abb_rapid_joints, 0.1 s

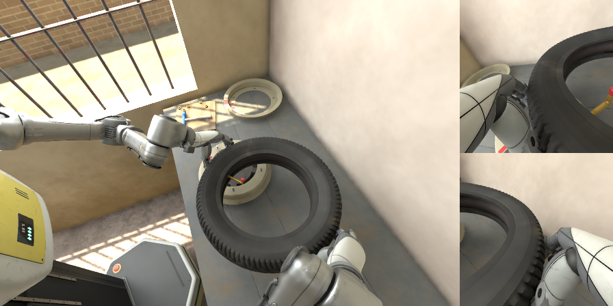R joints 22 39 5 100 53 -84 18, 657 -417 145, -5 34 -94, 100 3 -4, 100, tips 9 -6 133, 18 116 133, 6 103 135, -11 104 131. L joints 41 19 -53 113 13 -93 90, 608 -32 142, 4 -33 -94, -98 -21 3, 97, tips 9 8 133, 21 -110 134, 6 -100 135, -11 -103 131. Torso joints 766. Base. Camera 447 -445 768, 26 54 -80, 81 -57 -12
T_ROB_R: MoveAbsJ [22.3,38.8,5.0,99.8,52.8,-83.5,17.7], vmax, fine, tool0;
T_ROB_R: g_MoveTo 99.5;
T_ROB_R: Set_thumb [9.4,-6.1,133.4];
T_ROB_R: Set_index [17.8,115.9,133.1];
T_ROB_R: Set_middle [5.7,103.2,135.2];
T_ROB_R: Set_ring [-11.3,103.8,131.3];
T_ROB_L: MoveAbsJ [41.4,19.3,-53.4,112.9,13.0,-93.4,89.6], vmax, fine, tool0;
T_ROB_L: g_MoveTo 96.8;
T_ROB_L: Set_thumb [9.2,7.8,132.7];
T_ROB_L: Set_index [20.5,-110.4,133.9];
T_ROB_L: Set_middle [5.8,-100.0,135.2];
T_ROB_L: Set_ring [-11.3,-102.7,131.2];
Set_torso [765.7];
Set_base [0.0,0.0,0.0];

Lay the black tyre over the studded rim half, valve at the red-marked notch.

T_ROB_R: MoveAbsJ [21.9,38.2,4.6,101.5,52.0,-83.4,18.9], vmax, fine, tool0;
T_ROB_R: g_MoveTo 84.5;
T_ROB_R: Set_thumb [10.1,8.7,135.7];
T_ROB_R: Set_index [24.4,105.7,137.2];
T_ROB_R: Set_middle [6.6,102.4,136.1];
T_ROB_L: MoveAbsJ [42.3,17.6,-53.8,112.2,12.1,-94.9,91.3], vmax, fine, tool0;
T_ROB_L: g_MoveTo 82.0;
T_ROB_L: Set_thumb [10.0,-10.5,134.5];
T_ROB_L: Set_index [24.8,-98.0,135.9];
T_ROB_L: Set_middle [6.0,-99.6,135.2];
T_ROB_L: Set_ring [-11.3,-102.9,131.3];
Set_base [-7.7,14.6,6.2];
